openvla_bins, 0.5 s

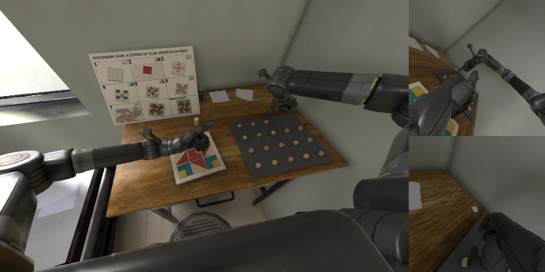R 333 -112 644, -3 59 81, 90 -34 28, 20, tips 17 22 107, 17 71 107, 6 43 74, -10 40 66, -21 40 59. L 27 40 441, 83 41 -39, -55 73 -40, 0, tips 54 -100 78, 23 -47 56, 6 -37 54, -12 -35 50, -28 -37 61. Base. Head -10 52. Camera 1473, 0 -61 -79

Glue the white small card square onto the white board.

186 99 157 129 172 183 53 128 128 128 128 128 128 128 128 128 128 128 128 128 128 128 128 128 128 128 128 128 0 128 128 128 128 128 128 128 128 128 128 128 128 128 128 128 128 128 128 128 128
